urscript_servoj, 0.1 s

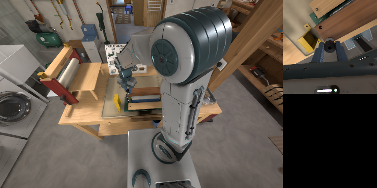R joints -38 10 -7 120 2 49 -125, 399 205 234, 0 0 -100, -44 -90 0, 27. Torso joints 600. Base. Camera -4 145 742, 59 -4 -81, -7 -100 0
servoj([-0.6611, 0.1820, -0.1284, 2.1012, 0.0311, 0.8551, -2.1754])
rq_move(193)
set_torso([0.600])
set_base([0.000, 0.000, 0.0000])

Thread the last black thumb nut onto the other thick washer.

servoj([-0.6622, 0.1876, -0.1274, 2.1038, 0.0320, 0.8467, -2.1725])
rq_move(255)
set_base([0.000, 0.000, 0.0001])
